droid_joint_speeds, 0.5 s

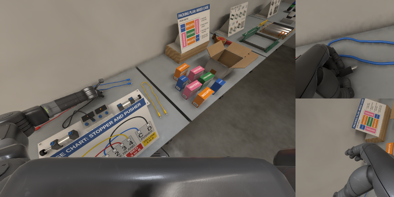R joints 91 64 -27 133 78 -82 145, 365 -184 643, 52 85 -7, 82 -51 -27, 96, tips 15 -12 123, 21 106 124, 4 106 125, -13 107 122, -28 104 102. L joints 47 54 -75 86 21 -56 115, 531 377 -4, 25 -19 -95, -60 -80 0, 13, tips 17 -27 106, 17 -66 108, 7 -43 74, -10 -40 66, -21 -39 60. Torso joints 341. Base. Head 0 56. Camera 67 -1 640, 55 0 -84, 0 -100 0

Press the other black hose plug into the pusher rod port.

[0.00, 0.00, 0.00, 0.00, 0.00, 0.00, 0.00, 0.00, 0.000, 0.000, 0.000, 0.000, 0.000, 0.000, 0.000, 0.000, 0.000, 0.000, 0.000, 0.000, 0.000, 0.000, 0.000, 0.00, 0.00, 0.00, 0.00, 0.00, 0.00, 0.00, 0.96, 0.000, -0.005, -0.001, 0.002, 0.014, -0.001, 0.000, 0.000, 0.000, 0.000, 0.000, 0.000, 0.000, 0.000, 0.000, 0.000, 0.000, 0.000, 0.000, 0.00, 0.00]
